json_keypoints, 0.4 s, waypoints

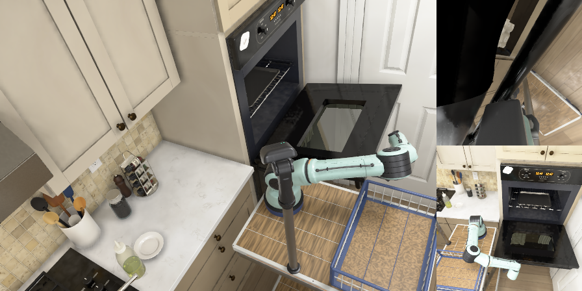R 9 -468 901, 76 0 -65, -50 -64 -58, 40. Camera -208 779 2213, 51 -56 -66, -83 -52 -20
{"arm": {"points": [-82.3, -467.5, 978.6, 24.1, -448.8, 918.5, -5.7, -487.4, 883.6]}}

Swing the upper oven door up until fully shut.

{"arm": {"points": [-67.9, -468.4, 1077.9, 40.8, -449.2, 1022.1, 12.6, -487.9, 986.0]}}
